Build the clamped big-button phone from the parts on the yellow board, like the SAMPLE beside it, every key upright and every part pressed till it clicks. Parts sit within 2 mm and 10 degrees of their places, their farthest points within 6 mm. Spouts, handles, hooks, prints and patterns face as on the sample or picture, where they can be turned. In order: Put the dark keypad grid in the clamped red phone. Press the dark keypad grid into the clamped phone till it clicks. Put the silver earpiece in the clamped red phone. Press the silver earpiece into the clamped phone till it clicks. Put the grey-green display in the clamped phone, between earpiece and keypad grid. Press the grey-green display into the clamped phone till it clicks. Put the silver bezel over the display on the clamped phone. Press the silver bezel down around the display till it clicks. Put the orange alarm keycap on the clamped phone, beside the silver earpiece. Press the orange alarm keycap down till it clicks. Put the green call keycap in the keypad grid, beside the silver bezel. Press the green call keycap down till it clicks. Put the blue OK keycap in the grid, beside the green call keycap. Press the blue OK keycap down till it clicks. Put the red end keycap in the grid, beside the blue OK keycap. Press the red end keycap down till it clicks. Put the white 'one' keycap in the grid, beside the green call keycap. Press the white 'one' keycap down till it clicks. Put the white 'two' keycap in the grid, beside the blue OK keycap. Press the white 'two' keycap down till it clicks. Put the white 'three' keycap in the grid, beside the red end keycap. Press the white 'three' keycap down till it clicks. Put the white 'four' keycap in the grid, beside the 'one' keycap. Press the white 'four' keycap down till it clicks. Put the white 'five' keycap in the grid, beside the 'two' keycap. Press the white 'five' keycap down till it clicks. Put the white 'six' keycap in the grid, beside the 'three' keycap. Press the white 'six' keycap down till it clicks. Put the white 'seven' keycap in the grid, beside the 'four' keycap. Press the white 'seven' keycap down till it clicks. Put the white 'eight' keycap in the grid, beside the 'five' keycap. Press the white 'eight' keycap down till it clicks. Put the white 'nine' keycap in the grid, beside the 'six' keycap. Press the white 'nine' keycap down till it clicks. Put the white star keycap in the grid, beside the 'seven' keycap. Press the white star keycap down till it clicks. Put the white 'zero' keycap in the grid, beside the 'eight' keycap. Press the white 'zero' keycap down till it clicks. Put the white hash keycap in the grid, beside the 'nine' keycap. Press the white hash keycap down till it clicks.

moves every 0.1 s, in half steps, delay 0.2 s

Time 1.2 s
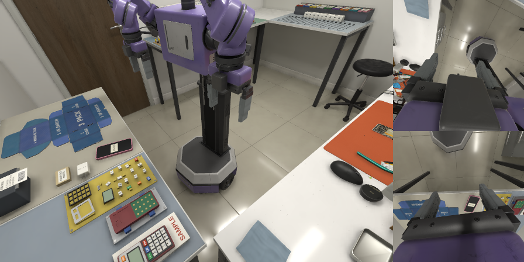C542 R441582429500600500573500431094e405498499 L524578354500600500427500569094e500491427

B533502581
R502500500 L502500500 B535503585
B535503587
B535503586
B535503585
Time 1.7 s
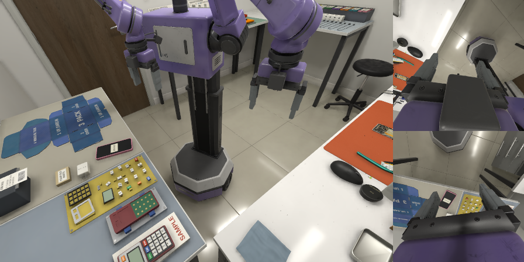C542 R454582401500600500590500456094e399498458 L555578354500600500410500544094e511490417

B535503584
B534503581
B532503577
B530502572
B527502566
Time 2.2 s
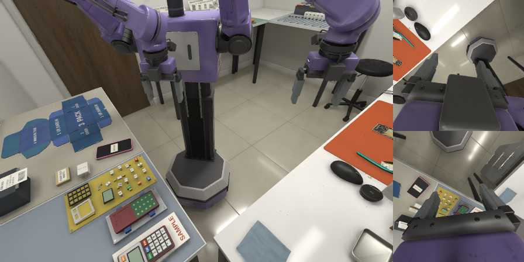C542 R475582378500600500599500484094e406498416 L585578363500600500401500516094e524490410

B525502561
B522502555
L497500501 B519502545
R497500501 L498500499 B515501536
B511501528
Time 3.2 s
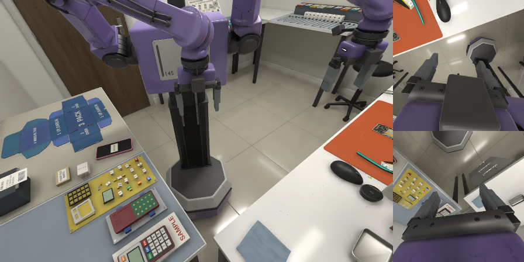C542 R498582363500600500599500511094e422498382 L609578378500600500401500489094e537491407

hold
hold
B500500500 E496500
E479501
E450504
E414506
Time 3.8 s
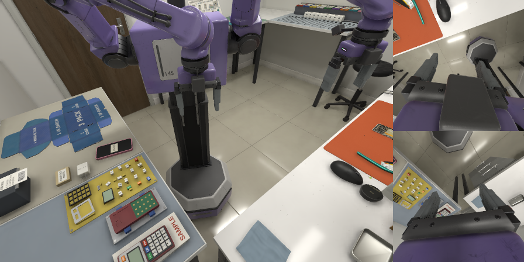C542 R498582363500600500599500511094e422498382 L609578378500600500401500489094e537491407

E383508
E361510
E352510
E357510
E376508
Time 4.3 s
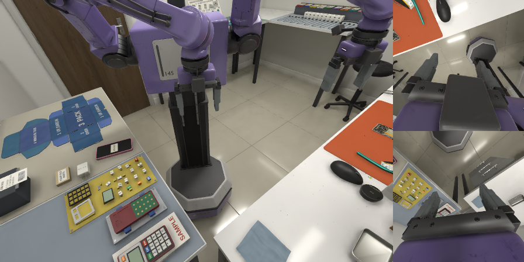C542 R498582363500600500599500511094e422498382 L609578378500600500401500489094e537491407

E407506
E444504
hold
hold
hold
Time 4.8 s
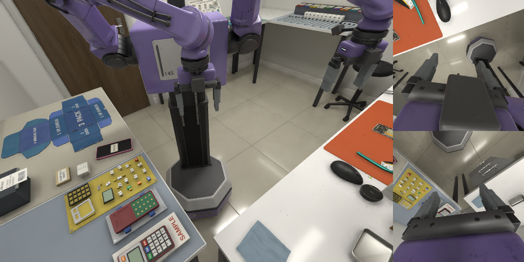C542 R498582363500600500599500511094e422498382 L609578378500600500401500489094e537491407

hold
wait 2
R482508495500512500485
R461516488500528500500
R429528477500550500500
R403538470500568500500e437496513
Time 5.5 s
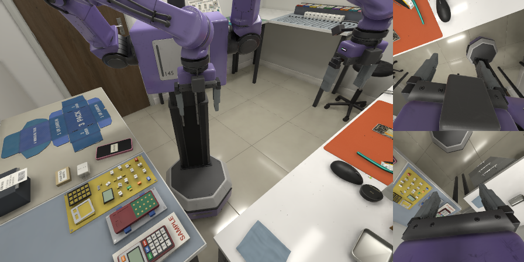C542 R497582363500600500600500508079e420498382 L609578378500600500401500489094e537491407

R381548463500584500500e425496519
R368554458500592500500e423498525
R361558457500598500500e421502525
R358558456500600500500e426506527
R358558456501602502500e431506527
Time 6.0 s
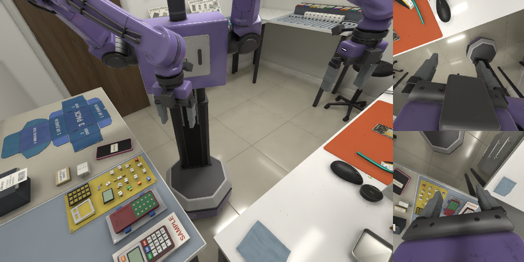C542 R477591356501600500591500459079e406498385 L609578378500600500401500489094e537491407

R356558457501602502500e439508526
R356558457501600502500
R356556457499600503500
R356558457499600503500
R357558454499602503500e463514511
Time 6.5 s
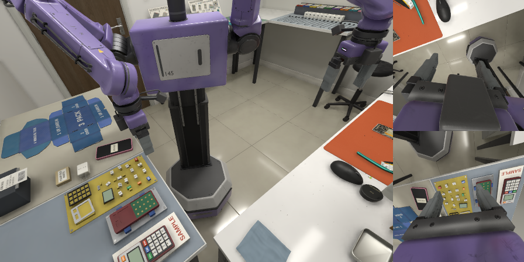C542 R448603347501600501543500410079e392500390 L609578378500600500401500489094e537490407

R357558454499602503500e467518505
R357558454499602503500e471520501
R354558454499602503500e471524494
R355558455499600503500e472528489
R365554457499592503500e475530486
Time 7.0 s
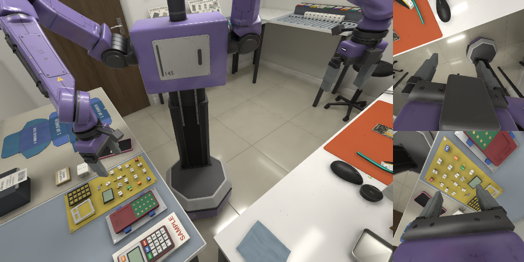C542 R420614339501600500474501403079e384504391 L609578378500600500401500489094e537491407

R379546462499582503500e479532484
R404536469499566503500e484526486
R430526476498548501500e488520490
R457516485498530501500
hold
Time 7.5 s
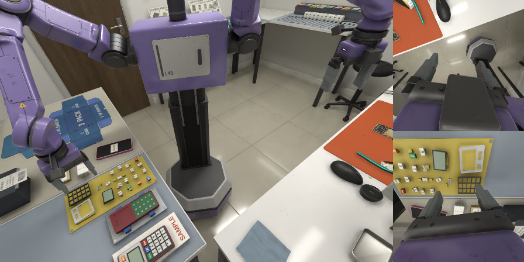C542 R396624331500600501425501434079e380510388 L608578378500600500401500489094e537490407

R490502498
hold
hold
hold
hold
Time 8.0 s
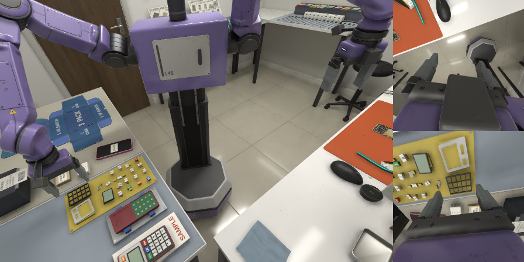C542 R392626330500600500419500442079e379511388 L609578378500600500401500489094e537491407

R498514496
R496528496
R496544496500502500500
R496548497
R500546500
R500538500500500500500
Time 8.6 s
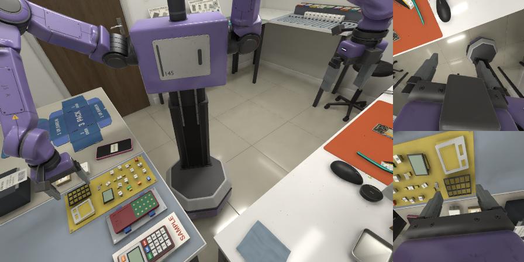C542 R392631329500600500419500442079e379514385 L609578378500600500401500489094e537491407

R501528502
R500520500
R500512500
R500508500
hold
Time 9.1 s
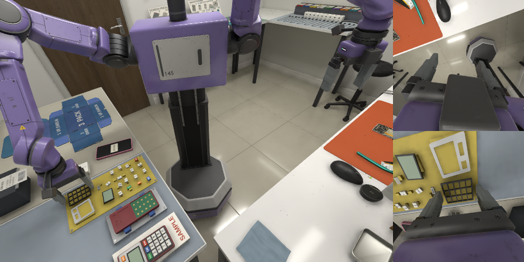C542 R392637329500600500419500442079e379518382 L609578378500600500401500489094e537491407

hold
hold
R500500500500500500485
hold
hold
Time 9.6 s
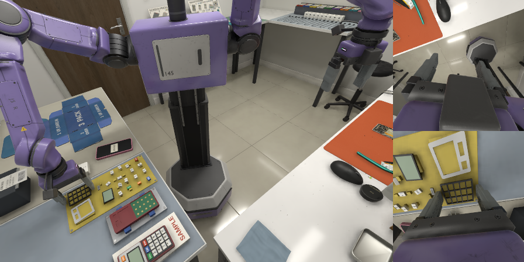C542 R392637329500600500419500442068e379518382 L609578378500600500401500489094e537491407

hold
R500500500500500500495
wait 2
R500482500
R502466499
R518452496
R539452494e521470507
R570460488e539472489
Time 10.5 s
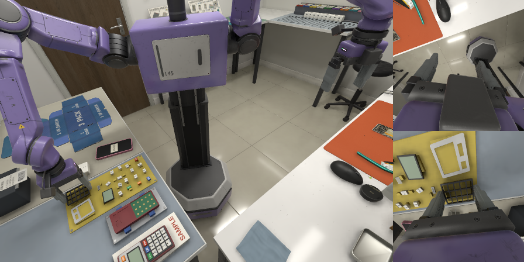C542 R392633329500600500419500442069e379516384 L608578378500600500401500489094e537491407

R595470480e552476474
R619482475e564486462
R632490473e571494454
R638496472e576500451
R640498471
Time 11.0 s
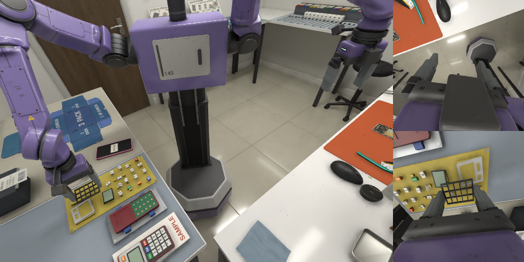C542 R410628325500600500419500442069e389511379 L609578378500600500401500489094e537491407

R642500472
R641500473
R632500473
R617502476e574516470
R593510481
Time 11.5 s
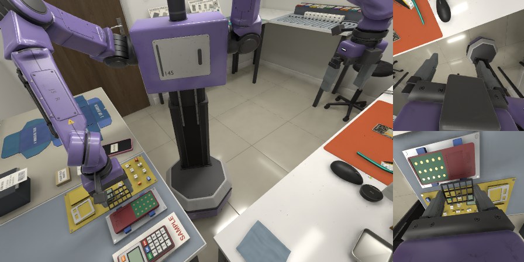C542 R438627320499600500419500442069e406513369 L609578378500600500401500489094e537490407

R567520487
R541524493
R520524495
R508516498
hold
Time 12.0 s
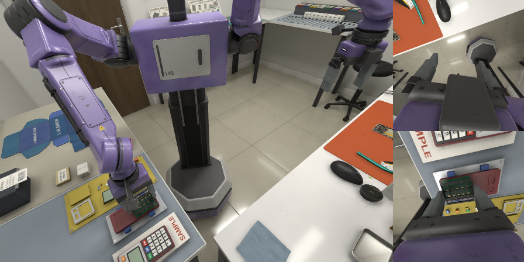C542 R452631317500600500419500442069e415518365 L609578378500600500401500489094e537490407

hold
hold
R498502501
R498506501
R498510501
R498510501
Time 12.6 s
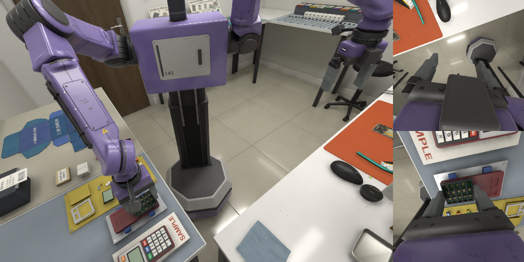C542 R452632317500600500419500442069e415518364 L609578378500600500401500489094e537490407

R500508500
hold
hold
hold
hold
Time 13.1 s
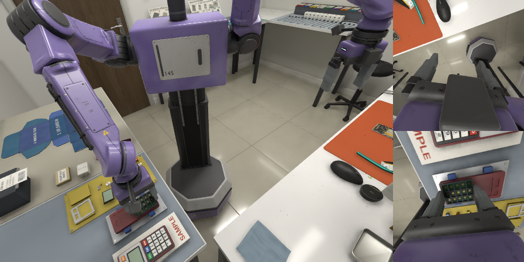C542 R452633317500600500419500442069e415519364 L609578378500600500401500489094e537490407

R500502500500500500510
R500502500500500500506
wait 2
R499496498
R499490498
R499486498
